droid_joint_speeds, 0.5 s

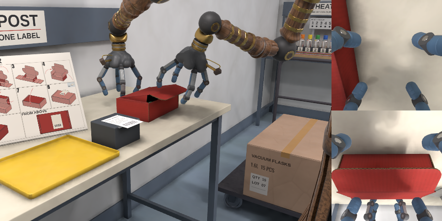R joints 52 29 -105 122 8 -98 13, 543 -17 969, 42 3 -91, 61 73 31, 145, tips 0 -83 179, 82 0 179, 0 82 179, -83 0 179. L joints -2 68 -89 32 78 -73 -97, 838 -5 924, -1 1 -100, 67 74 0, 110, tips 0 65 179, 65 0 179, 0 -65 179, -64 0 179. Torso joints 532. Base. Camera -103 1083 1264, 52 -80 -29, -84 -54 0

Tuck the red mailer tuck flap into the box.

[-0.18, 0.00, 0.24, -0.20, 0.08, 0.06, -0.08, 0.25, 0.000, 0.000, 0.000, 0.000, 0.000, 0.000, 0.000, 0.000, 0.000, 0.000, 0.000, 0.000, 0.00, -0.01, 0.01, -0.01, 0.01, -0.03, -0.02, 0.44, 0.000, 0.000, 0.000, 0.000, 0.000, 0.000, 0.000, 0.000, 0.000, 0.000, 0.000, 0.000, 0.000, 0.000, 0.000, 0.000]
